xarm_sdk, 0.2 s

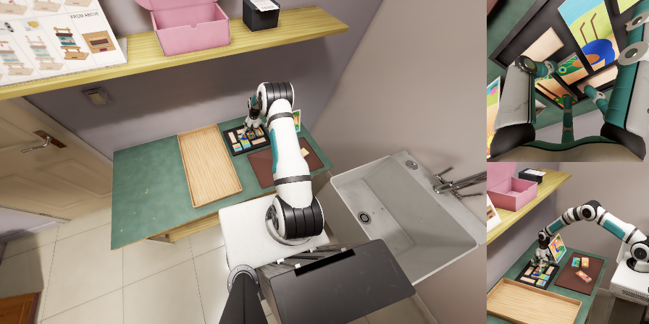R 715 -100 66, 8 -2 -100, 99 11 7, 62, tips 0 -39 147, 110 -36 131, 23 31 146, -23 31 147, -110 -36 132. Base. Camera 9 169 938, 48 -14 -87, -27 -96 0
arm.set_servo_cartesian([714.5, -100.3, 66.2, 175.8, 1.4, 96.5])
arm.set_gripper_position(332)
arm.move_thumb(0.0, -39.2, 146.6)
arm.move_index(110.4, -35.6, 131.5)
arm.move_middle(22.7, 31.4, 146.5)
arm.move_ring(-22.6, 31.4, 146.7)
arm.move_little(-109.5, -35.6, 131.9)
base.move(0.0, 0.0, 0.0)

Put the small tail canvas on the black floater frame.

arm.set_servo_cartesian([686.2, -135.1, 88.7, 168.5, 4.5, 97.1])
arm.set_gripper_position(345)
arm.move_index(111.8, -36.5, 130.2)
arm.move_middle(23.9, 32.4, 146.5)
arm.move_ring(-23.0, 32.1, 146.6)
arm.move_little(-111.9, -36.7, 129.8)
base.move(-0.1, -0.2, 0.0)
